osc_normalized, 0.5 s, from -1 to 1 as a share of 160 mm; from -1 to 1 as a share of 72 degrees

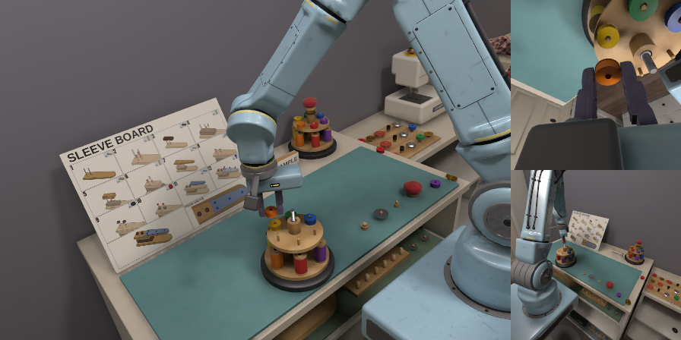R 409 236 165, 1 -1 -100, -55 -83 0, 24. Camera -135 595 645, 72 -47 -51, -60 -79 -12

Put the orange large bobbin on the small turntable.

[-0.146, 0.043, -0.101, 0.005, 0.002, -0.043, 1.00]
